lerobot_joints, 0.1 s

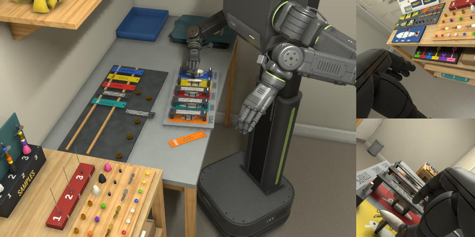R joints -55 18 24 110 108 -65 -110, 167 -256 889, 28 40 -87, 48 73 49, 20, tips 13 17 104, 13 63 105, 5 37 62, -8 34 55, -18 33 49. L joints 117 104 -102 136 -109 77 -137, 380 390 1207, 0 0 -100, -99 -17 0, 81, tips 13 10 103, 18 -89 104, 3 -90 105, -11 -90 102, -24 -88 86. Torso joints 874. Base. Camera 958 1016 1963, -35 -65 -67, -87 49 -2
{"right_j1.pos": -55.4, "right_j2.pos": 17.7, "right_j3.pos": 24.3, "right_j4.pos": 110.5, "right_j5.pos": 108.2, "right_j6.pos": -64.9, "right_j7.pos": -110.1, "right_grip.pos": 25, "right_thumb_x.pos": 12.6, "right_thumb_y.pos": 17.0, "right_thumb_z.pos": 104.2, "right_index_x.pos": 12.8, "right_index_y.pos": 63.2, "right_index_z.pos": 104.9, "right_middle_x.pos": 5.2, "right_middle_y.pos": 36.6, "right_middle_z.pos": 61.7, "right_ring_x.pos": -8.0, "right_ring_y.pos": 33.7, "right_ring_z.pos": 54.7, "right_little_x.pos": -18.1, "right_little_y.pos": 32.8, "right_little_z.pos": 49.3, "left_j1.pos": 116.8, "left_j2.pos": 104.0, "left_j3.pos": -101.8, "left_j4.pos": 135.9, "left_j5.pos": -109.1, "left_j6.pos": 77.1, "left_j7.pos": -137.2, "left_grip.pos": 100, "left_thumb_x.pos": 12.7, "left_thumb_y.pos": 10.4, "left_thumb_z.pos": 103.3, "left_index_x.pos": 17.7, "left_index_y.pos": -89.0, "left_index_z.pos": 104.3, "left_middle_x.pos": 3.3, "left_middle_y.pos": -89.5, "left_middle_z.pos": 105.2, "left_ring_x.pos": -10.5, "left_ring_y.pos": -90.1, "left_ring_z.pos": 102.1, "left_little_x.pos": -23.7, "left_little_y.pos": -87.9, "left_little_z.pos": 85.7, "t1.pos": 874.1, "forward.pos": 0.0, "left.pos": 0.0, "turn_left.pos": 0.0}

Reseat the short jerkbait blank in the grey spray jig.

{"right_j1.pos": -55.4, "right_j2.pos": 17.7, "right_j3.pos": 24.3, "right_j4.pos": 110.5, "right_j5.pos": 108.2, "right_j6.pos": -64.9, "right_j7.pos": -110.1, "right_grip.pos": 21, "right_thumb_x.pos": 12.6, "right_thumb_y.pos": 17.7, "right_thumb_z.pos": 105.2, "right_index_x.pos": 12.8, "right_index_y.pos": 60.8, "right_index_z.pos": 104.9, "right_middle_x.pos": 5.2, "right_middle_y.pos": 36.6, "right_middle_z.pos": 61.7, "right_ring_x.pos": -8.9, "right_ring_y.pos": 33.7, "right_ring_z.pos": 55.6, "right_little_x.pos": -18.0, "right_little_y.pos": 32.8, "right_little_z.pos": 50.2, "left_j1.pos": 116.8, "left_j2.pos": 104.0, "left_j3.pos": -101.8, "left_j4.pos": 135.9, "left_j5.pos": -109.1, "left_j6.pos": 77.1, "left_j7.pos": -137.2, "left_grip.pos": 100, "left_thumb_x.pos": 12.7, "left_thumb_y.pos": 10.4, "left_thumb_z.pos": 103.3, "left_index_x.pos": 17.7, "left_index_y.pos": -89.0, "left_index_z.pos": 104.3, "left_middle_x.pos": 3.3, "left_middle_y.pos": -89.5, "left_middle_z.pos": 105.2, "left_ring_x.pos": -10.5, "left_ring_y.pos": -90.1, "left_ring_z.pos": 102.1, "left_little_x.pos": -23.7, "left_little_y.pos": -87.9, "left_little_z.pos": 85.7, "t1.pos": 874.1, "forward.pos": 0.1, "left.pos": 0.3, "turn_left.pos": 0.0}
